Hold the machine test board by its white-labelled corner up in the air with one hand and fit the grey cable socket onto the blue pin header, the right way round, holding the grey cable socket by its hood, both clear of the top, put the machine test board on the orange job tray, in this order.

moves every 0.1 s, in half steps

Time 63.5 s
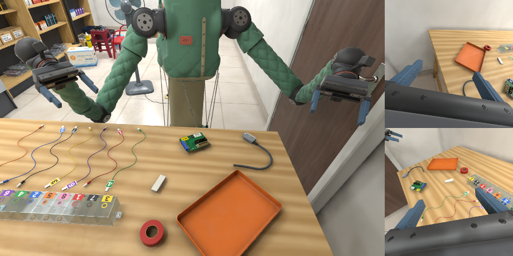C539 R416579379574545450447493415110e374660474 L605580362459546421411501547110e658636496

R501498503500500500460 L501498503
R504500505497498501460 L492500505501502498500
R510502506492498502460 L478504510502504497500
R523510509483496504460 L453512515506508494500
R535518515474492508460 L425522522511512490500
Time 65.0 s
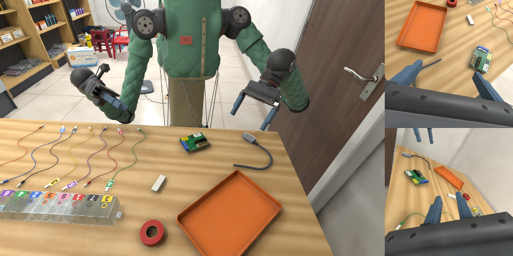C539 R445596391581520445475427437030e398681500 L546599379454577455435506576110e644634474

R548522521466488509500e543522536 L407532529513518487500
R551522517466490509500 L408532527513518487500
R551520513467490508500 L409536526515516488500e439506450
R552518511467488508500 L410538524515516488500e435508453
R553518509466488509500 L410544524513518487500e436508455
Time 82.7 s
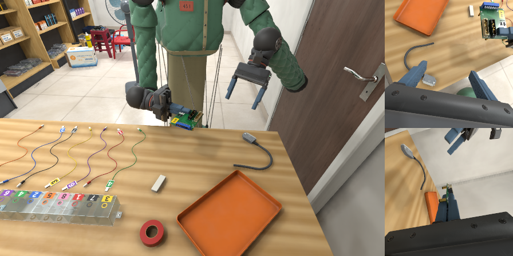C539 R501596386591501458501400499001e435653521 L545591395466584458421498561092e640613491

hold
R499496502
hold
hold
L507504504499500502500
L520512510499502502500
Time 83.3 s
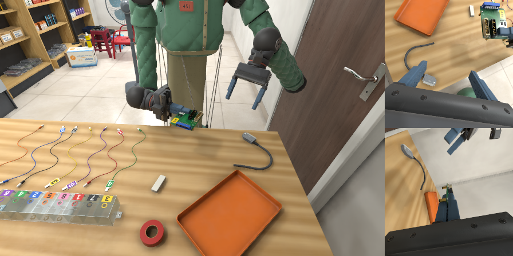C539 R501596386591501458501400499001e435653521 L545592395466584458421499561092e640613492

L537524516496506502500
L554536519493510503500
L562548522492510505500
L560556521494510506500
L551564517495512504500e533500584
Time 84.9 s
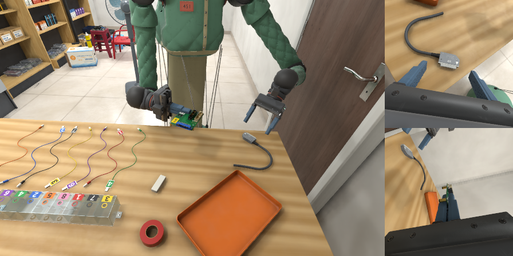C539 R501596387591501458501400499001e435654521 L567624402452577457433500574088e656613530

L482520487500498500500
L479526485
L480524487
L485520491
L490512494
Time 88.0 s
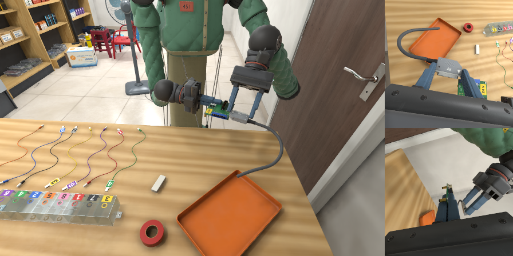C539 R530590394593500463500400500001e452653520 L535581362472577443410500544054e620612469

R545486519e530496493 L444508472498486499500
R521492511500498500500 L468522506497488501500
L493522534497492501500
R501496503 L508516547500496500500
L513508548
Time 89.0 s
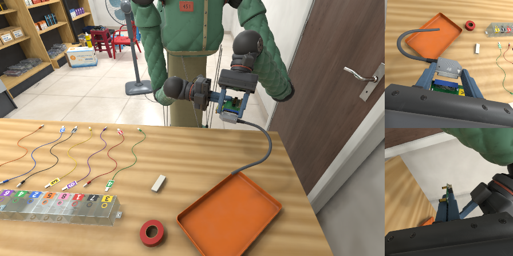C539 R537589396593501464501400500001e456653520 L531586370477576440407500536054e618617473

hold
hold
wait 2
R494496501
hold
hold
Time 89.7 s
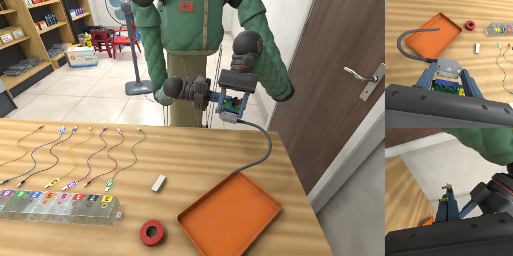C539 R537588396593501464501400500001e456653520 L531586370477576440407500536054e618617473

hold
L500496504500498500500
L502498508e494506506
L501498510
L501498510
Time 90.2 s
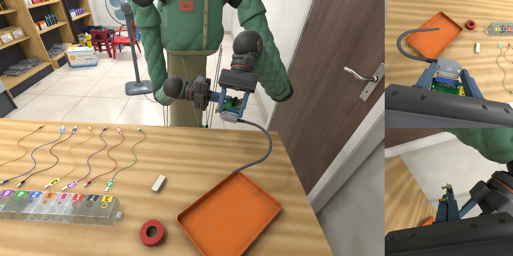C539 R537588396593501464501400500001e456653520 L531586371477577440406500535054e617618474

L503496511500498500500
L503496511
L502496515
L503496518
hold
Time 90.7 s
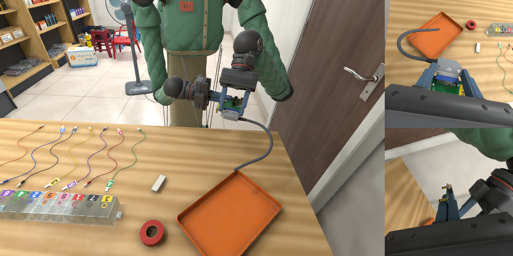C539 R537588398594501466501400500001e455653520 L532586373478576438406500534054e618618476

L500496512504500498500
hold
hold
L499496516503506499500
L499496521503512499500
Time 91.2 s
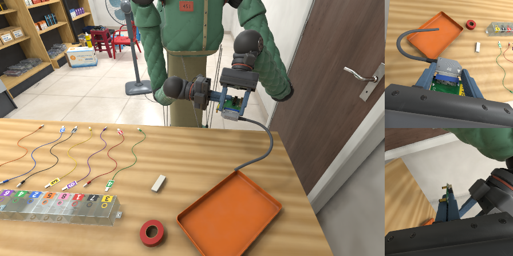C539 R537588398594500466500400500001e455653520 L533586374477576439406500535054e619618477

L497496520504516498500
L496496518504512498500
L498498518504500498500
L499498516504490498500
L501496517506484499500
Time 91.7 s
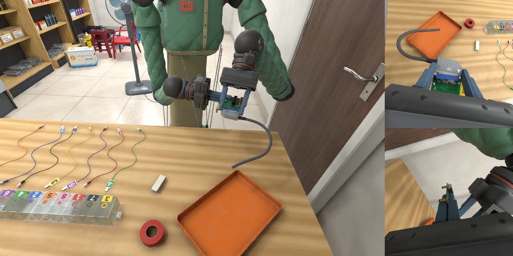C539 R537588398594500466500400500001e455653521 L533586375477576439407501536054e620618477

L501496517504484500500e505490492
L497498517504496500500e532474490
L497498517506510499500e535474493
L497496517506512499500e518486497
Le506496499
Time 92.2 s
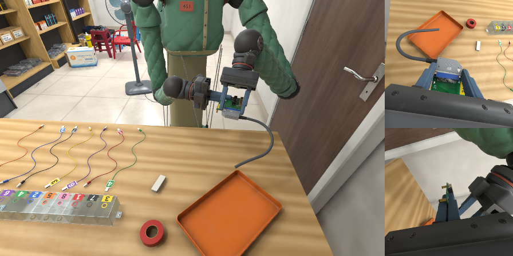C539 R537588398594500466501400500001e455653521 L533586375477576439406500535054e625614476

hold
hold
L496498514
L497498512
L494498506503500499500
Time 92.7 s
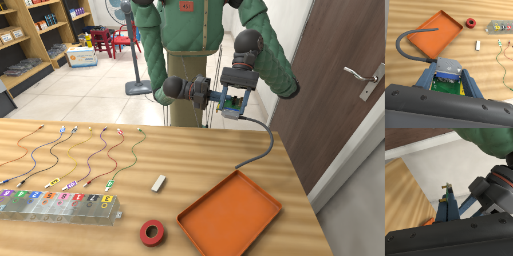C539 R537588398594500465501400500001e455653521 L533586375477576439406500535054e625614476

L492496497
L493496493
L492496490
L494496491
L495496492497498501500
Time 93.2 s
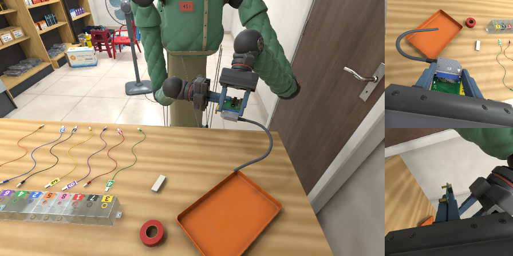C539 R536588396593500464500400500001e456653520 L532586373477577441407500536054e624613474

hold
hold
hold
L497496501500500500500
hold
L497498501
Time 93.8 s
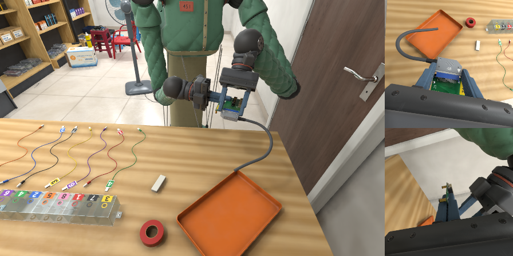C539 R536588396593500463500400500001e456653520 L532586373477577441407500536054e624613473

hold
L499496502500500500500
L497496501
hold
hold
L497496501498500499540
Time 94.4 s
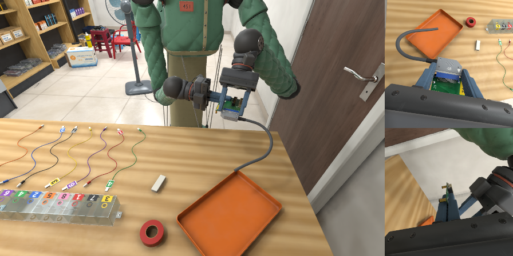C539 R537588396593500463500400500001e456653520 L532586373477578441407500536054e624613473

L497496501500500500540
L497498501500500500540
L497498501498500499537
hold
hold
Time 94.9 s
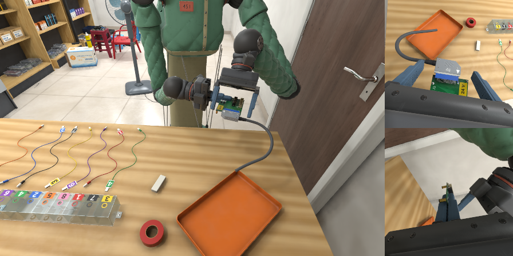C539 R537588396593501464501400500001e456653520 L532586373478577441407501536103e624613473

hold
L496498502502500501500
L493498503502498501500
R499496502498500499500 L493502515507498497500
L495506530513498494500e506486490
L501508540519498493500e527470484
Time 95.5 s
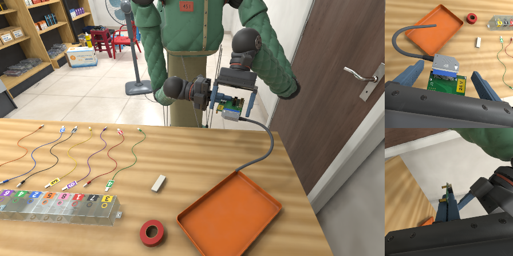C539 R537588396593500464500400500001e456653520 L531587376479581445406500535103e624612472

L506510544521496492500e539458482
L507510535518498494500e536460484
L504506524514498497500e528468489
L500502514e516482493
L499496506
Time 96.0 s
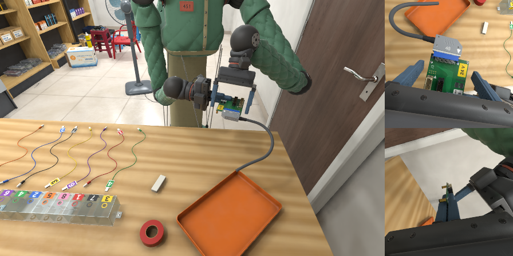C539 R537588396593500464500400500001e456653520 L533590384484588456405499532103e632603469

hold
hold
L499498502500500500460
L499498502500500500460
L496498502500500500460
L496498502500500500460
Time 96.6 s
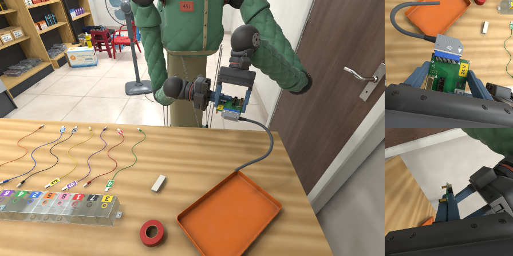C539 R537588396593500464500400500001e456653520 L533590384484588456405499532079e632603469

L496496502500502500490
L496496502500500500490
L496498502500500500490
R499498502
hold
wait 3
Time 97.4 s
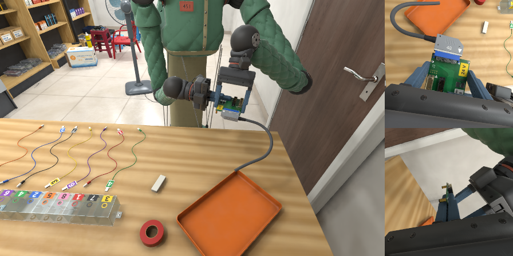C539 R537588396593500464500400500001e456653521 L533590384484588456405499533079e632603469

R499496502500498500529
hold
hold
hold
R496498502
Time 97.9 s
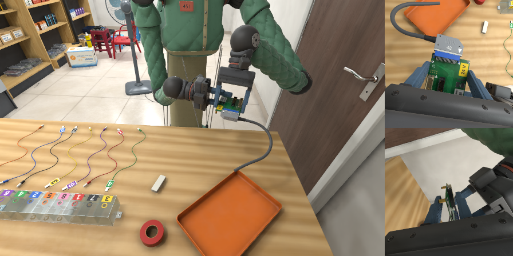C539 R537588396594500465500400500030e455653520 L533590384484588456406499533079e632603469

R487498506
R472498511
R450496521e473504514 Le508488495
R432494526 L498496496500502500500e516476489
R417488531 L497498479500506500500e521464482
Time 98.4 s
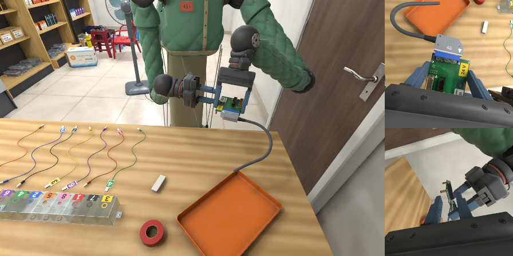C539 R525588401594501465501400500030e449654524 L533590383484589457406499534079e634601468

R411486534 L496500457500510500500e508470476
R410480536 L494506433500514500500
R416480533 L494510414498518499500
R429482527e456496518 L494516404498520499500
R451488519e475496513 L494520407498520499500
